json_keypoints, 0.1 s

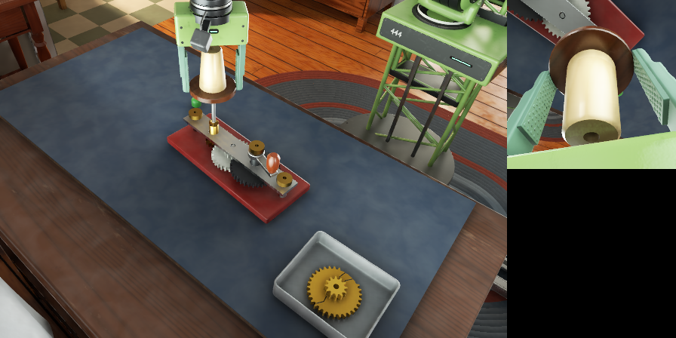R 906 -55 175, 0 0 -100, 80 -60 0, 82. Camera 1302 413 606, -51 -46 -73, -71 71 5
{"arm": {"points": [905.2, -54.9, 294.6, 864.9, -24.5, 174.5, 946.5, -85.0, 174.7]}}

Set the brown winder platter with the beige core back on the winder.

{"arm": {"points": [905.2, -54.8, 289.0, 868.9, -27.4, 168.9, 942.5, -82.2, 169.2]}}
